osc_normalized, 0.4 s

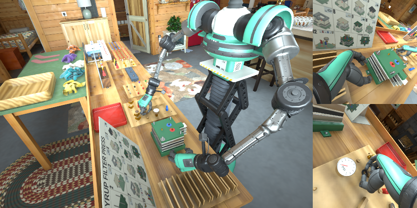R 438 -188 1, 0 0 -100, 94 34 0, 8, tips 18 30 106, 18 63 107, 6 44 66, -10 40 58, -21 40 53. L 449 246 87, -35 -76 -56, -94 30 17, 45, tips 15 -17 124, 24 -77 125, 7 -77 125, -10 -40 66, -21 -40 59. Base. Camera 736 661 719, -33 -74 -58, -90 44 -5

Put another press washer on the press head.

[-0.021, 0.134, 0.329, 0.000, 0.000, 0.000, 1.00, 0.000, 0.000, 0.000, 0.000, 0.000, 0.000, 0.000, 0.007, -0.014, 0.000, 0.005, -0.007, -0.004, 0.010, -0.011, 0.000, 0.000, 0.000, 0.000, 0.000, 0.000, 0.06, 0.000, 0.000, 0.000, 0.000, 0.000, 0.000, 0.000, 0.000, 0.000, 0.000, 0.000, 0.000, 0.000, 0.000, 0.000, 0.000, 0.000, 0.000]
